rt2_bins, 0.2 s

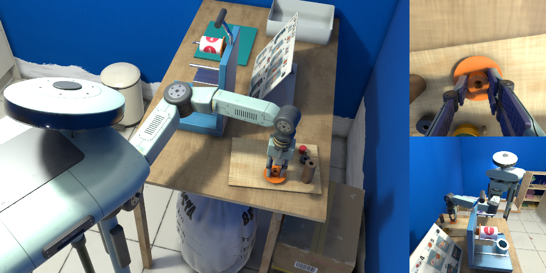R 705 -230 41, 0 1 -100, -50 87 1, 30. Base. Camera -166 -694 1196, 51 47 -72, 69 -72 2

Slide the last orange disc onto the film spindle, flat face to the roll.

0 122 139 152 123 127 133 202 128 128 128
